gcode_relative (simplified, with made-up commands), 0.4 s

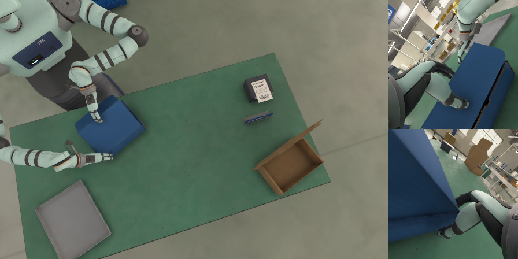R 580 -111 67, -10 18 -98, 69 72 7, 65, tips 13 0 104, 18 79 105, 3 78 105. L 450 10 177, 18 -8 -98, -90 38 -20, 66, tips 13 1 104, 18 -78 104, 3 -79 105. Base. Camera 999 100 1259, -18 17 -97, 67 74 0

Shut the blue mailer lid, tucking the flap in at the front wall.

T1 G91 G1 X-0.1 Y0.7 Z-0.4 A0.0 B0.0 C0.0 S65.7
T2 G91 G1 X16.1 Y0.0 Z-20.8 A-2.4 B-5.8 C-0.9 S66.1
T2 M100 (thumb) -1.0 -0.3 0.9
T2 M100 (index) -1.1 -0.9 1.0
